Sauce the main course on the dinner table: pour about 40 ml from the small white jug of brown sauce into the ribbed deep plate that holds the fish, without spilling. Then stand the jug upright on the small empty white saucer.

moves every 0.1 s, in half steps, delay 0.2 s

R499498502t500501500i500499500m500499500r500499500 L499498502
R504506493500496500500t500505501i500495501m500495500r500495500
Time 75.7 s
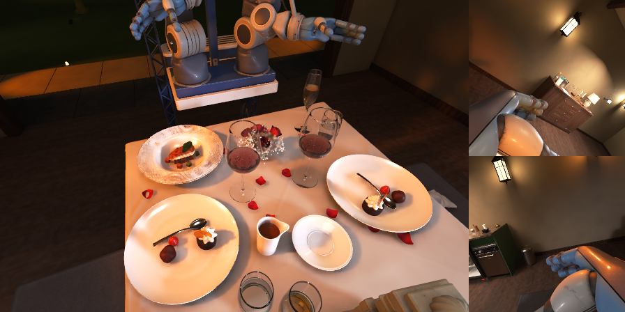C545 R455544398500544410400500500080t513490603i518589604m503590605r489590602e439491501 L566549399541495409409488460081t513510603i518411604m503411605r489410602e530491484

R509516478502488501500t500504501
R518530457506480501500t500507502i500496501m500499500
R525542439508472502500t500501500i500499500m500498500
R529550427510466503500
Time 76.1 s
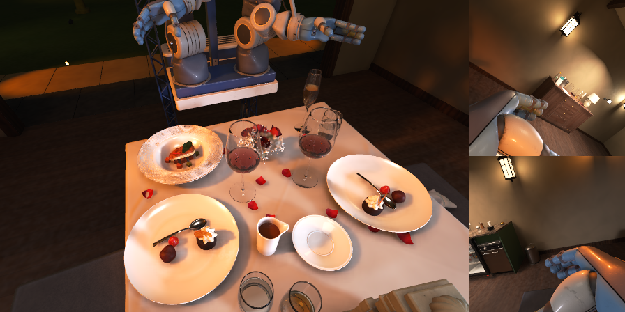C545 R457548393507546412400500491078t513494605i518584605m503585605r490585602e442490497 L566549399541495409409488460081t513510603i518411604m503411605r489410602e530491484

R531552424512464502500
R531550424512464502500t500499500
R529548423513464505500
R529546423513464505500
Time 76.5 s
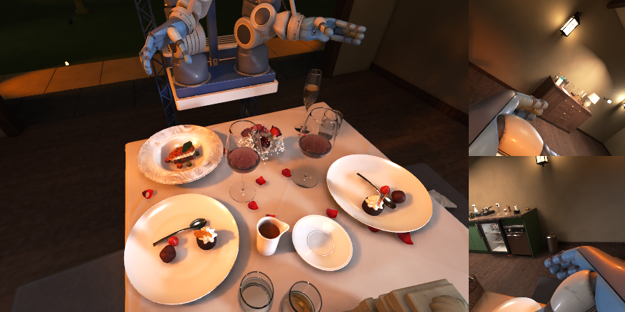C545 R465560376528554420406500466077t513494604i518584605m503584605r489585602e451488483 L566549399541495409409488460081t513510603i518411604m503411605r489410602e530491484

R531544424513464505500
R530544425512464507500
R529544427512464507500
R528546429511464508500
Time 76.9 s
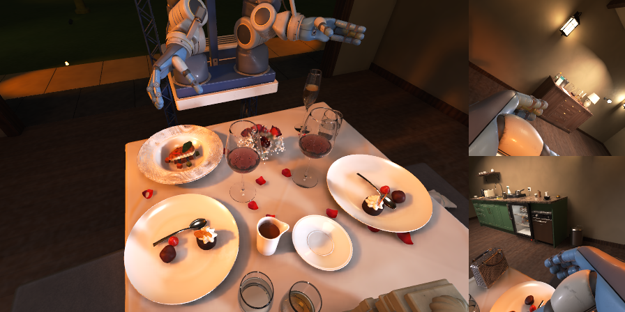C545 R472571360545563436418500443077t513494605i518584605m503584605r489585602e461490466 L566549399541495409409488460081t513510603i518411604m503411605r489410602e530491484

R529548432510464507500
R530548434508464506500
R531548437505464507500
R533548441503462506500
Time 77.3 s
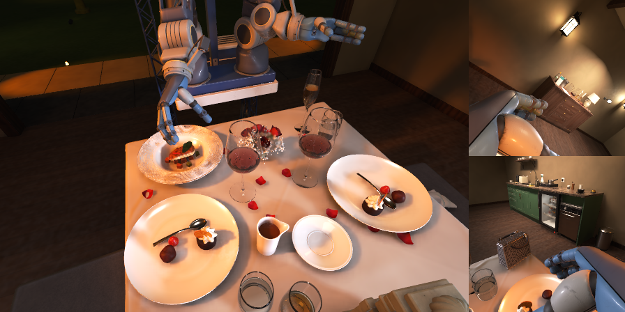C545 R479582345555570455436502423077t513494605i518584605m503584605r489585602e462496447 L566549399541495409409488460081t513510603i518411604m503411605r489410602e530491484

R536548444503462506500
R539548448503462506500
R543550453501462507500
R544550455499462506500
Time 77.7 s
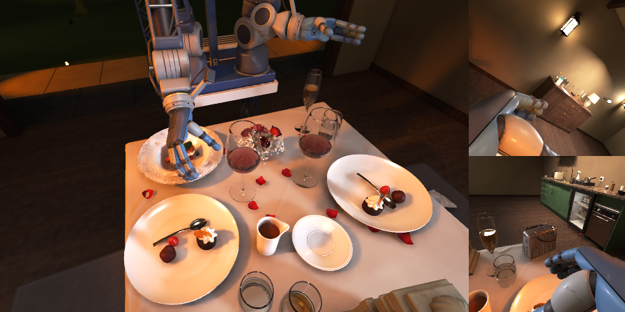C545 R487593333561575475460502408077t513494605i518584605m503584605r489585602e451506429 L566549399541495409409488460081t513510603i518411604m503411605r489410602e530491484

R547550457501462507500
R546550459501464507500
R550550461499464506500
R552550462498464508500
